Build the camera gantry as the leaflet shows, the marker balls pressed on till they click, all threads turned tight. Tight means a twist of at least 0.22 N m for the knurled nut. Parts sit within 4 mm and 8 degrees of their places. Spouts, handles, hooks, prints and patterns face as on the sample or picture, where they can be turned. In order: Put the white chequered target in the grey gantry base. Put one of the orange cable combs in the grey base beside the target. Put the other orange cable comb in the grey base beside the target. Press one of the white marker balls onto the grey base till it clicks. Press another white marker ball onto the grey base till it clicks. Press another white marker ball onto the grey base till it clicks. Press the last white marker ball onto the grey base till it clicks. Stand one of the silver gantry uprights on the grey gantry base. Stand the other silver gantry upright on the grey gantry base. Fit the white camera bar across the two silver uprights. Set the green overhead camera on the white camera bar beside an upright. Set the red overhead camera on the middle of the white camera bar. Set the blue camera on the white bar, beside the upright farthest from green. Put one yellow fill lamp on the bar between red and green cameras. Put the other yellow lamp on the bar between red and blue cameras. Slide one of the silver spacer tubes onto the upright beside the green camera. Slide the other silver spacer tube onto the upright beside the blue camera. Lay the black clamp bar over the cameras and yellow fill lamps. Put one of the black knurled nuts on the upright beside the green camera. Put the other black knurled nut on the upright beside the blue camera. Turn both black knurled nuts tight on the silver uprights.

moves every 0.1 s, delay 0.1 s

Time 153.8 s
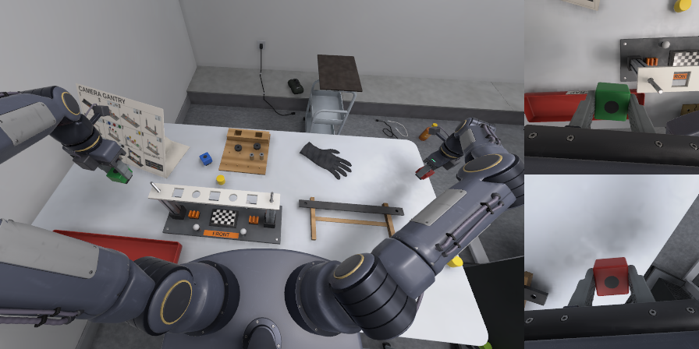C558 R656678365500600500590500544041e612592305 L396626330500600500598500479041e418534261 E500558

L550492494500498499500
L552497494500498499500
L552501493500498499500
L551504493500498500500
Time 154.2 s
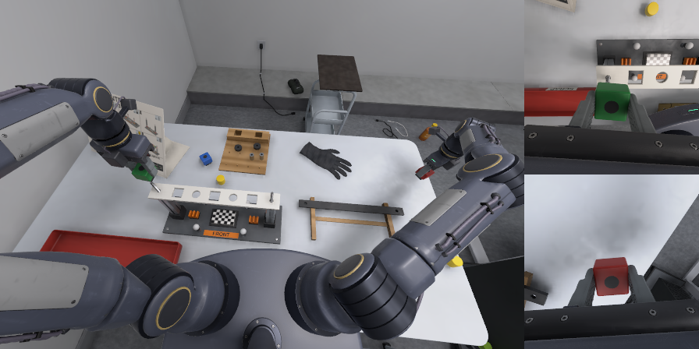C558 R656678365500600500590500544041e612592305 L420620327500600500598500482041e415534254 E500558

L552507494500498500500
L551508494500498499500
L550510494500498499500
L551511493500498499500
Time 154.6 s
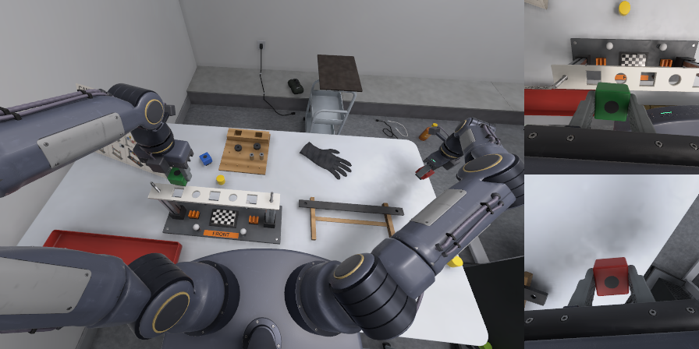C558 R656678365500600500590500544041e612592305 L443623325500600500599500485041e417534258 E500558

L550511494500498499500
L550511494500498499500e526495521
L551511494500498499500
L549510494
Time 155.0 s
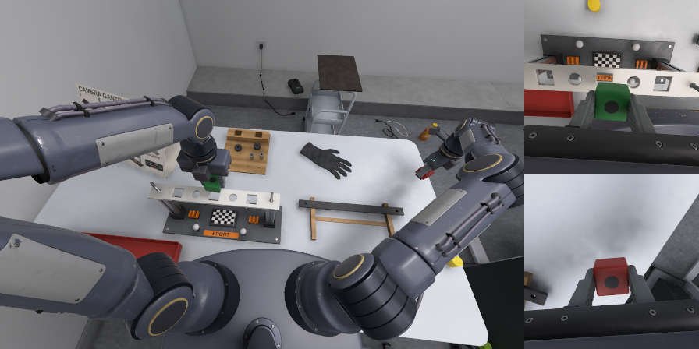C558 R656678365500600500590500544041e612592305 L465628323500600499599500488041e425532267 E500558

L544510494500498499500
L535510495
L522512497
L510513498
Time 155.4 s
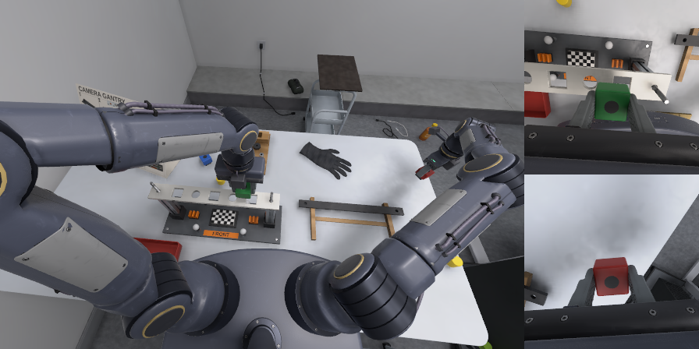C558 R656678365500600500590500544041e612592305 L484633321500600499600500490041e437531274 E500558

L502508499
hold
hold
hold
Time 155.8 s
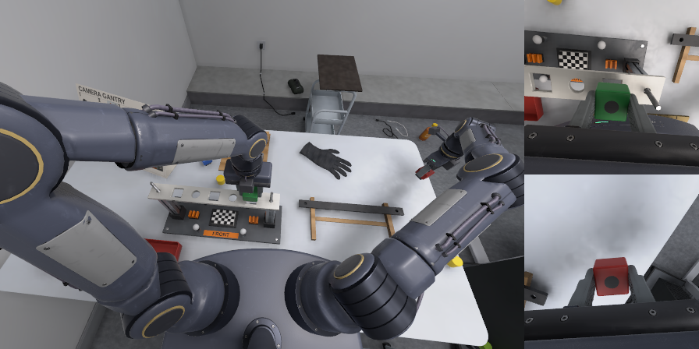C558 R656678365500600500590500544041e612592305 L487636320501600499600499490041e441531277 E500558

hold
hold
R498498498
hold
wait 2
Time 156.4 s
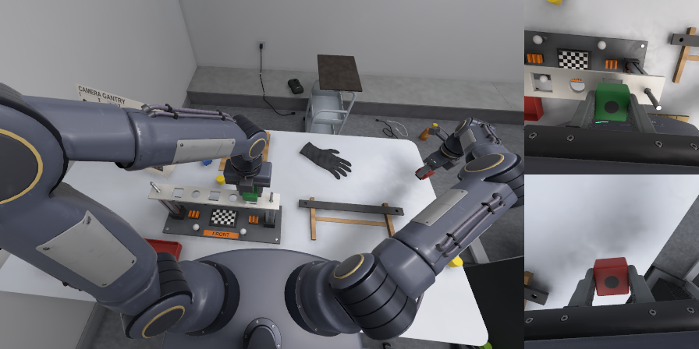C558 R655678365500600500590500544041e612591305 L487636320501600499600499490041e441531277 E500558

L499500499
L500502499
L500504499501499501500
L499505499
L499505499
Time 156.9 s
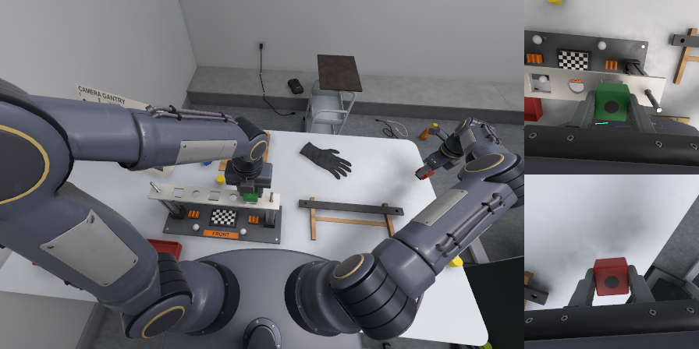C558 R655678365500600500590500544041e612591305 L488638320500600500600500491041e442531277 E500558

L499505499
L499505499
L499505499
L499505498
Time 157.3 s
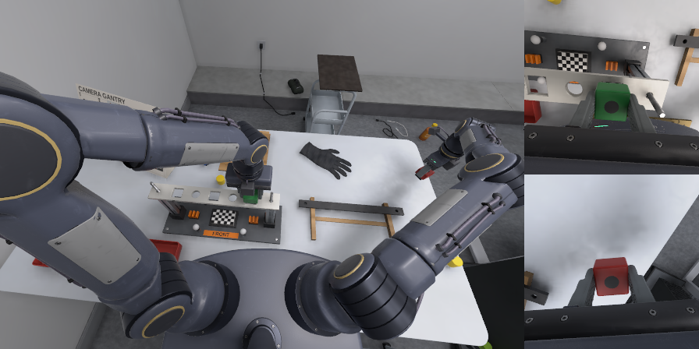C558 R655678365500600500590500544041e612591305 L488640320500600500600500491041e443532279 E500558

L499505498
L499505499
L499505499
L499505499
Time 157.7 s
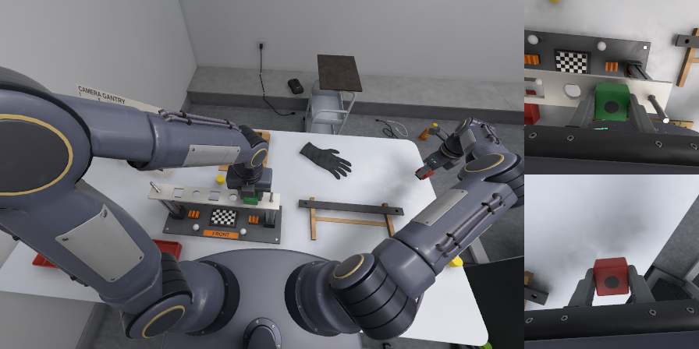C558 R655678365500600500590500544041e612591305 L488643320500600500600500491041e444532280 E500558

L499504499
L499505499
L499499499
hold
